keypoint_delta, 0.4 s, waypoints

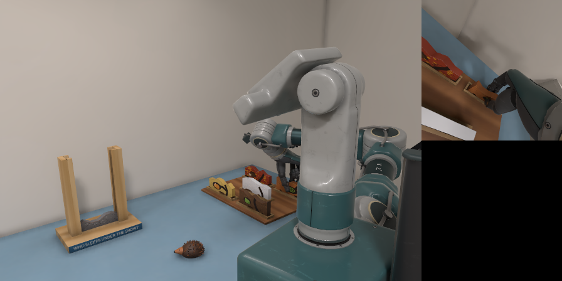R 243 477 1130, 10 99 -6, 81 -4 59, 10, tips 15 32 125, 24 56 126, 6 57 125, -10 40 63, -21 40 57. Base. Camera 516, -1 27 96, 100 3 0

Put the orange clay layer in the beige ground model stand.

R487447495511499506492500498t501511497i498492497m500496498r500500496l500500497 B500500500
